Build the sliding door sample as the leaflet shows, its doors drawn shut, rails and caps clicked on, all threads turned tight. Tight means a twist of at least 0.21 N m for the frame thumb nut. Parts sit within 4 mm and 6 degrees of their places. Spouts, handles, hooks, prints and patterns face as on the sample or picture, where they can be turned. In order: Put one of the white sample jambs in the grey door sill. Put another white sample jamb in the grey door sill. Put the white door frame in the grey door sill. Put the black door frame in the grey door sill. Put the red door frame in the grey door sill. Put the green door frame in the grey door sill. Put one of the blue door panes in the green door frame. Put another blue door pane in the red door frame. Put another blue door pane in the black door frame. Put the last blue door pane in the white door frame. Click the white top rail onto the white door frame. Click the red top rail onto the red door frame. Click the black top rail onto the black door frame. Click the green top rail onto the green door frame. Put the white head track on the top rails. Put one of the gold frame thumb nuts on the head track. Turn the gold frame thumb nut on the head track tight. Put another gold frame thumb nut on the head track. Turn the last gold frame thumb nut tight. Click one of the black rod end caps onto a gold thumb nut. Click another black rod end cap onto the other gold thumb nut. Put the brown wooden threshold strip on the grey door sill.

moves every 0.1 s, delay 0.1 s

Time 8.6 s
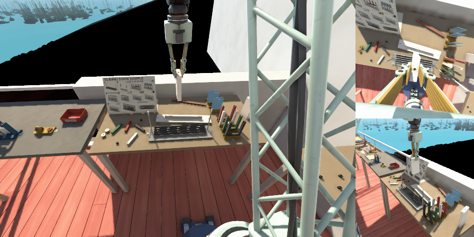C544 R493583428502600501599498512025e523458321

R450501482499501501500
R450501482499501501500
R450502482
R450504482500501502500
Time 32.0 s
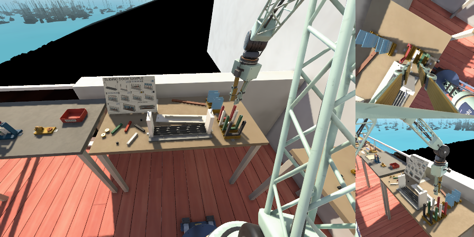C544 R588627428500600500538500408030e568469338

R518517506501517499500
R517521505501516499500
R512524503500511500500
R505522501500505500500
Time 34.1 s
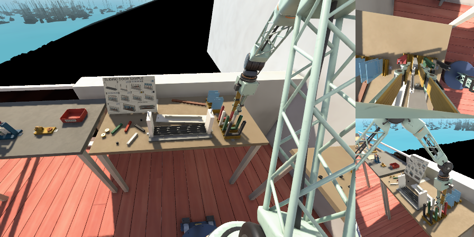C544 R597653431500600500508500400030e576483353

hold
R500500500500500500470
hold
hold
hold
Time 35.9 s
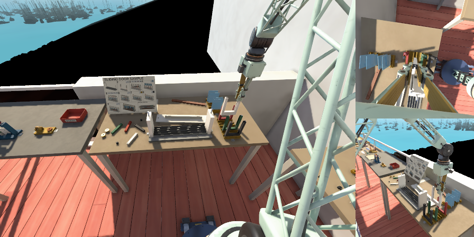C544 R593620430501600501508500400015e571469338

R473453494
R467458493
R462463492
R457468491
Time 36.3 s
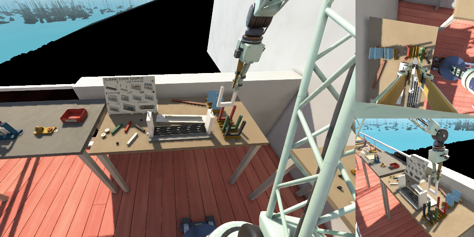C544 R580600427501600501508501400015e563460326

R453473490
R450480490
R448485489
R447489490
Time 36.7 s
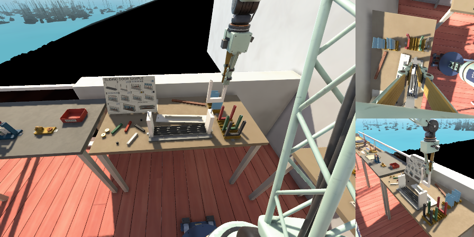C544 R560589422502600501508500400015e553454317

R446492489
R445497489
R445499488
R445501488
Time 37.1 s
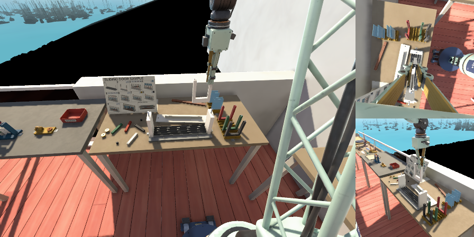C544 R536586417502600500508500400015e543451311

R445502489
R445503489
R445505489
R445507488
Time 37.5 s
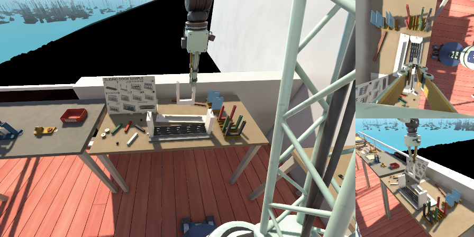C544 R512587412502600500508500400015e534450308

R446510489500500502500
R447513489
R448517489
R453524490
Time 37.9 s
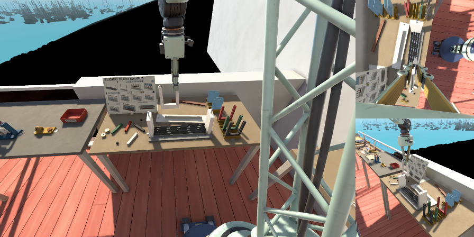C544 R489591407502600501508501400015e524452308

R461530492
R476531495
R489526498
R497518499
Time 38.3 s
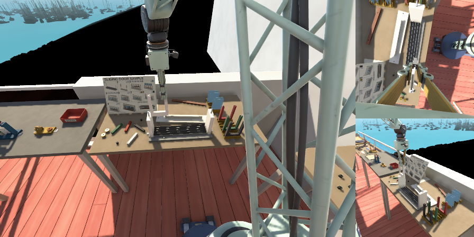C544 R475603404502600500508500400015e515455312

R499511500
hold
hold
R500500500
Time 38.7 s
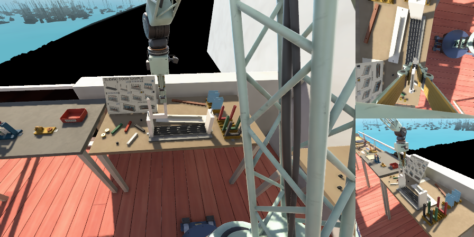C544 R474607404501600500508500400015e514457315

hold
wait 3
R501506501
R501514501
R501526501
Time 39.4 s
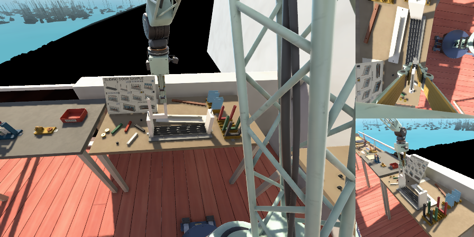C544 R474608404501600500508500400015e514457315

R500535500
R500542500
R500544500
R500545500
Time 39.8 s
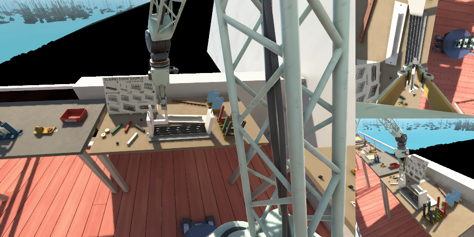C544 R475623404501600500508500400015e511462323

R500543500
R500535500
R500526500
R500518499
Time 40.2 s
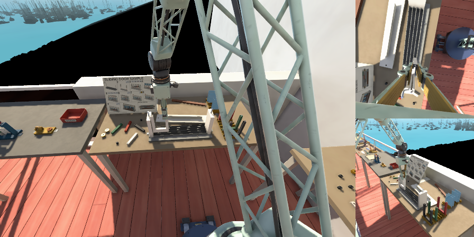C544 R475642404501600500508500400015e506469332

R500512499
R500509499500500501500
R500510500
R500509500
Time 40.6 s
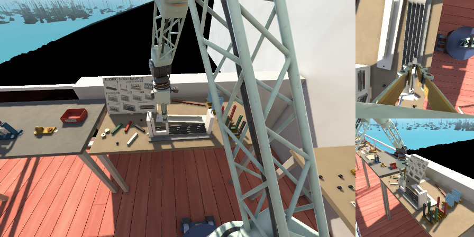C544 R475649404500600500508500400015e505472336

R500507500
R500504499
hold
hold
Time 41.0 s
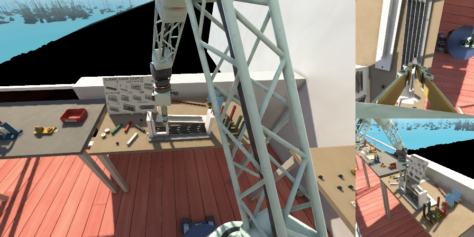C544 R475652404500600500508500400015e504474338

hold
R500501500500500500512
hold
hold
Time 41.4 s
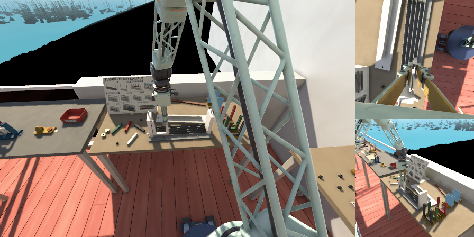C544 R475652404500600501508501400020e504474338

hold
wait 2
R500493500
R500484500500500500503
R501474500
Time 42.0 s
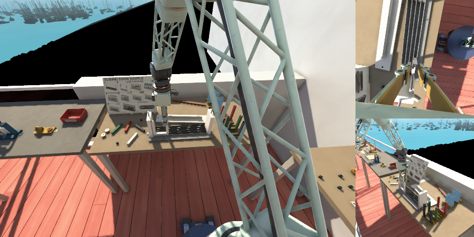C544 R475651404500600500508500400027e504473337

R503469500
R514470500
R528475500
R541481500
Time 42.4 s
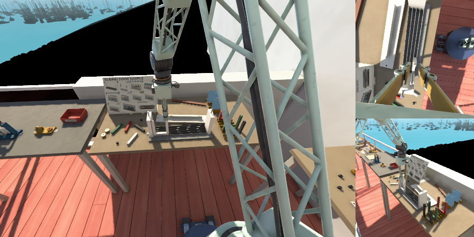C544 R477639404500600501508501400030e509467330

R549485500
R553490500
R554493499
R555494499
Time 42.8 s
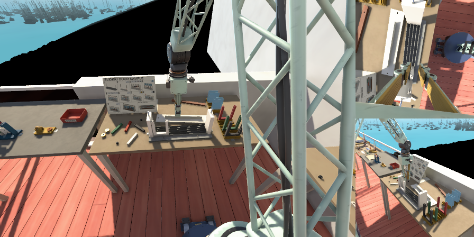C544 R497632404499600501508501400030e522461326

R555495499
R555497500
R555498499
R555498499
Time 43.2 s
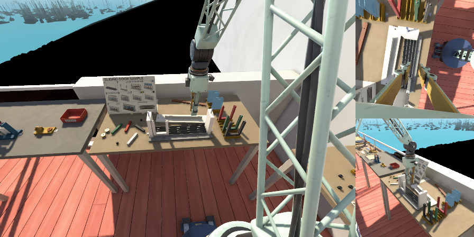C544 R522629404498600501508501400030e535458324

R554499500
R554500500
R555500499
R555501499
